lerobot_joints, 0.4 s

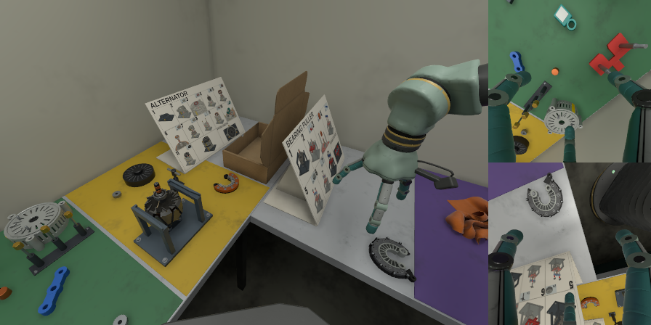R joints -24 134 16 119 -78 70 107, 392 -343 1028, 0 0 -100, 0 100 0, 142, tips 0 -82 147, 71 41 147, -71 41 147. L joints 104 83 -93 88 -133 126 81, 391 577 1001, -1 -1 -100, -50 86 0, 124, tips 0 70 147, 61 -35 146, -61 -35 146. Torso joints 342. Base. Camera 110 -12 1390, 78 -12 -62, -15 -99 0
{"right_j1.pos": -24.4, "right_j2.pos": 134.4, "right_j3.pos": 15.7, "right_j4.pos": 119.4, "right_j5.pos": -78.0, "right_j6.pos": 69.9, "right_j7.pos": 107.4, "right_grip.pos": 100, "right_thumb_x.pos": 0.0, "right_thumb_y.pos": -81.8, "right_thumb_z.pos": 146.7, "right_index_x.pos": 70.7, "right_index_y.pos": 40.8, "right_index_z.pos": 146.7, "right_middle_x.pos": -70.7, "right_middle_y.pos": 40.8, "right_middle_z.pos": 146.7, "left_j1.pos": 104.4, "left_j2.pos": 82.6, "left_j3.pos": -93.2, "left_j4.pos": 88.2, "left_j5.pos": -132.9, "left_j6.pos": 126.5, "left_j7.pos": 81.3, "left_grip.pos": 87, "left_thumb_x.pos": 0.0, "left_thumb_y.pos": 69.9, "left_thumb_z.pos": 146.7, "left_index_x.pos": 60.7, "left_index_y.pos": -34.9, "left_index_z.pos": 146.5, "left_middle_x.pos": -60.8, "left_middle_y.pos": -34.9, "left_middle_z.pos": 146.5, "t1.pos": 342.5, "forward.pos": 0.0, "left.pos": 0.0, "turn_left.pos": 0.0}

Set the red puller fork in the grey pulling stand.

{"right_j1.pos": -24.4, "right_j2.pos": 134.4, "right_j3.pos": 15.7, "right_j4.pos": 119.3, "right_j5.pos": -78.0, "right_j6.pos": 69.9, "right_j7.pos": 107.4, "right_grip.pos": 100, "right_thumb_x.pos": 0.0, "right_thumb_y.pos": -81.8, "right_thumb_z.pos": 146.7, "right_index_x.pos": 70.7, "right_index_y.pos": 40.8, "right_index_z.pos": 146.8, "right_middle_x.pos": -70.7, "right_middle_y.pos": 40.8, "right_middle_z.pos": 146.8, "left_j1.pos": 99.3, "left_j2.pos": 82.7, "left_j3.pos": -91.2, "left_j4.pos": 65.2, "left_j5.pos": -133.8, "left_j6.pos": 121.0, "left_j7.pos": 97.8, "left_grip.pos": 87, "left_thumb_x.pos": 0.0, "left_thumb_y.pos": 70.2, "left_thumb_z.pos": 146.8, "left_index_x.pos": 60.8, "left_index_y.pos": -35.5, "left_index_z.pos": 147.1, "left_middle_x.pos": -60.8, "left_middle_y.pos": -35.5, "left_middle_z.pos": 147.1, "t1.pos": 342.5, "forward.pos": 0.0, "left.pos": 0.0, "turn_left.pos": 0.0}
